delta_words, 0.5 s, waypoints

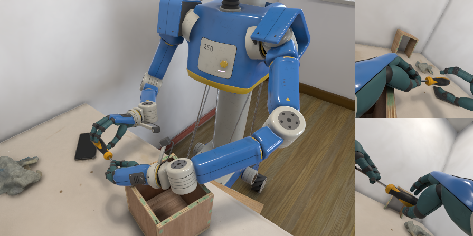R -244 583 654, -53 47 -70, -41 -87 -27, 46, tips 15 17 124, 24 77 125, 6 77 126. L -178 584 558, -53 38 76, 83 2 56, 0, tips 16 -42 124, 23 -50 125, 7 -55 125. Base. Camera 1443, 0 59 81, 100 0 0

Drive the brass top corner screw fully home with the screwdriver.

R down 2 near 2 tipnear 5 tipleft 8 close 1t500499500i500500500m500501500 L left 1 down 7 away 2 tipaway 3 tipleft 1 open 1t500495499i500500500m500503499 B500500500
